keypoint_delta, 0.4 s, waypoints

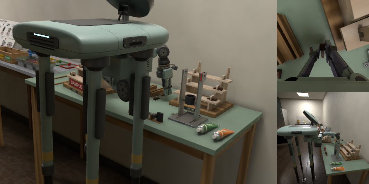R 194 536 1698, 18 98 11, 51 0 -86, 15. Base. Camera 594, 2 31 95, 100 -6 0

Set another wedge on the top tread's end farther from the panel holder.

R510431476518493509494498531 B500500500
